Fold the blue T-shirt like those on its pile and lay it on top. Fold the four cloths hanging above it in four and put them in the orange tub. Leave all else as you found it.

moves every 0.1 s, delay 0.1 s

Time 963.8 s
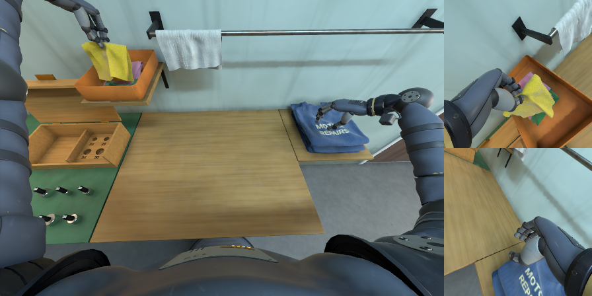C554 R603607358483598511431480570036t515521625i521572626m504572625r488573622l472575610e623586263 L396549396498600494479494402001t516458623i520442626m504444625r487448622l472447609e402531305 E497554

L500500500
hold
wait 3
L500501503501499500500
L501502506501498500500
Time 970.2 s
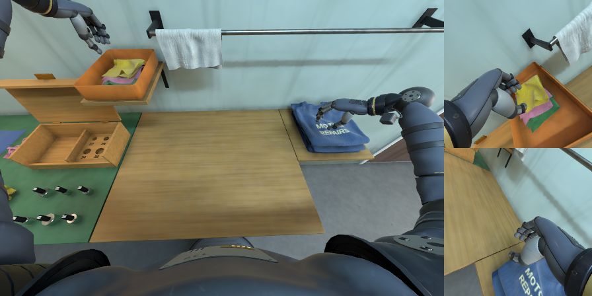C554 R603606358483598511431480570036t515521625i521572626m504572625r488573622l472575610e623586263 L399548391502598520490520403035t515478624i521428625m504428625r487427621l472426610e380546290 E497554

hold
L500500500
hold
hold
R500496500e500495500 L500496500e499493499
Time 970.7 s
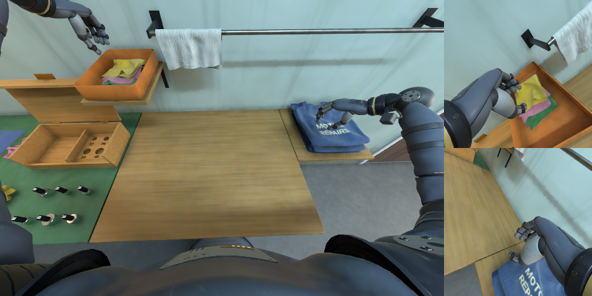C554 R603606358483598511431480570036t515521625i521572626m504572625r488573622l472575610e623586263 L399548389502598520490520402035t515478624i521428625m504428625r487427621l472426610e380546289 E497554

R500490500e500489500 L500490500e499487499
R500483500e500483500 L500483500e500482500
R500478499e500480500 L500479499e501480501
R500473499e501477501 L500474499e502476502
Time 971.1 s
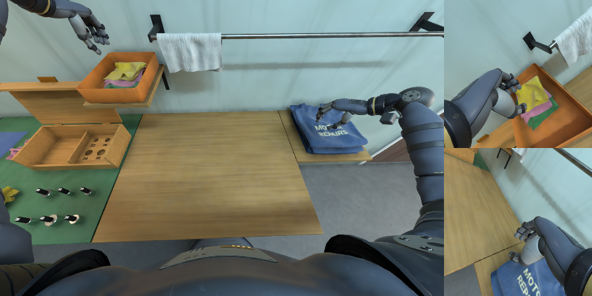C554 R603606358483598511431480570036t515521625i521572626m504572625r488573622l472575610e623586263 L399548389502598520490520402035t515478624i521428625m504428625r487427621l472426610e380545289 E497555

R500476500e501478501 L500476500e501477501
R500481500e500481500 L500480500e500480500
R500482500e499481500 L500481500e500481500
R500479500e500479500 L500479500e500479500
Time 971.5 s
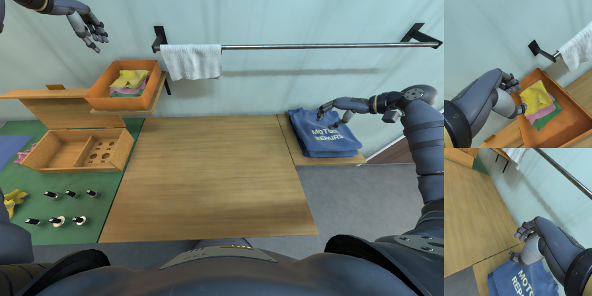C554 R603605358483598511431480570036t515521625i521572626m504572625r488573622l472575610e624585263 L399547389502598520490520402035t515478624i521428625m504428625r487427621l472426610e380545289 E497554

R500480500e500479500 L500480500e500480500
R500479500e500480500 L500480499e500480500
R500480500e500481500 L500480499e500480500
R500481500e500481500 L500481500e500481500
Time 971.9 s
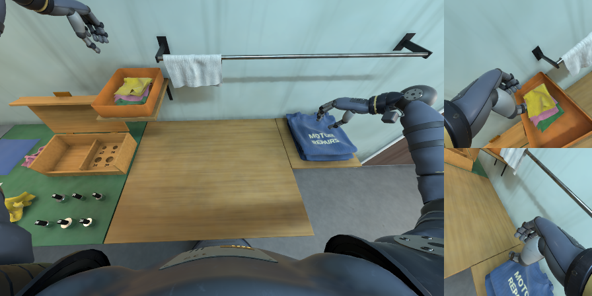C554 R603605358483598511431480570036t515521625i521572626m504572625r488573622l472575610e624586263 L399547389502598520490520402035t515478624i521428625m504428625r487427621l472426610e380545289 E497554

R500481500e500481500 L500481500e500481500
R500482500e500481500 L500482500e500481500
R500483499e499482499 L500483500e500482500
R500487499e499483498 L500487500e499483499
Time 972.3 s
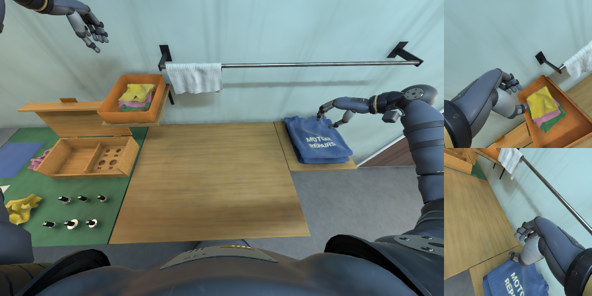C554 R603605358483598511431480570036t515521625i521572626m504572625r488573622l472575610e624585263 L399547389502598520490520402035t515478624i521428625m504428625r487427621l472426610e380545289 E497554

R499493500e499490499 L500493500
hold
R500500500
hold
